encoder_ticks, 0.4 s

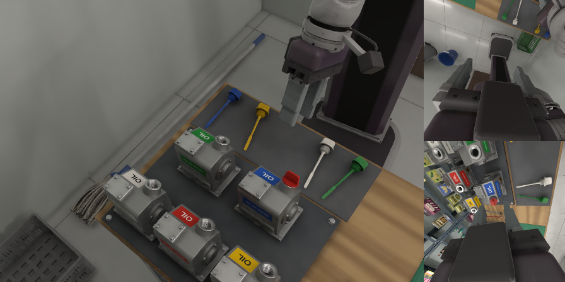R joints -30 49 0 110 83 -15 48, 508 -2 214, 46 -3 -89, -85 25 -46, 40. L joints -9 -1 -5 131 0 55 9, 317 152 435, 0 0 -100, 0 -100 0, 94. Torso joints 904. Camera 901 136 771, -42 -35 -84, -52 85 -10
1712,2600,2043,3300,2996,1876,2596,40,1950,2037,1993,3535,2046,2674,2147,94,904

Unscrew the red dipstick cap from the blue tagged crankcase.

1699,2755,1997,3157,3091,1840,2403,40,1950,2037,1993,3535,2048,2675,2146,94,905
